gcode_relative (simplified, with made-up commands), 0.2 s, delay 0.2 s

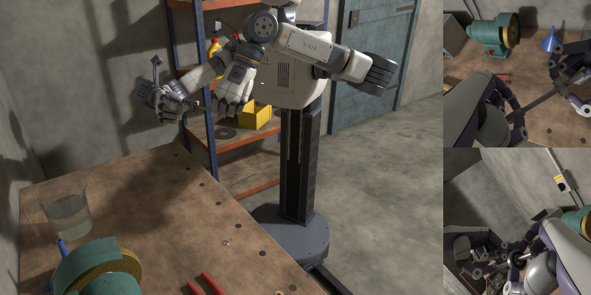R 661 69 699, -29 94 -16, 91 33 26, 16, tips 17 25 107, 17 67 108, 6 45 63, -10 42 56, -22 42 51. L 639 133 684, -12 -38 -92, -96 -20 20, 2, tips 18 -33 107, 19 -55 110, 6 -45 62, -10 -43 56, -22 -42 51. Base. Camera 1218 612 1015, -67 -56 -49, -61 79 -7

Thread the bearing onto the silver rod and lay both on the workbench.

T1 G91 G1 X0.0 Y0.0 Z0.0 A0.0 B0.0 C0.0 S24.9
T1 M100 (thumb) -0.8 -7.1 0.8
T1 M100 (index) -0.6 7.6 -0.1
T1 M100 (middle) 0.0 0.5 0.9
T2 G91 G1 X0.0 Y0.0 Z0.0 A0.0 B0.0 C0.0 S0.0
